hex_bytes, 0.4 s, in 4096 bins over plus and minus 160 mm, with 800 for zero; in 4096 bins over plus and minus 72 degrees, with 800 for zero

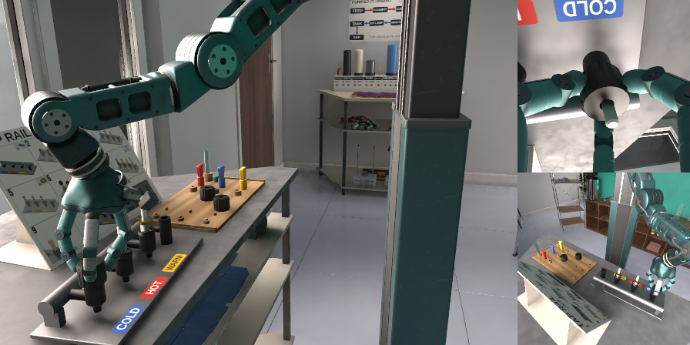R -273 338 636, -13 98 -13, -69 -19 -70, 36, tips 0 -26 152, 23 13 152, -23 13 152. Base. Camera 439, -1 29 96, 100 3 0

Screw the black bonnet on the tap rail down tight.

80B8058107FE6FFD2EDBE800800800800800800800800800800800800
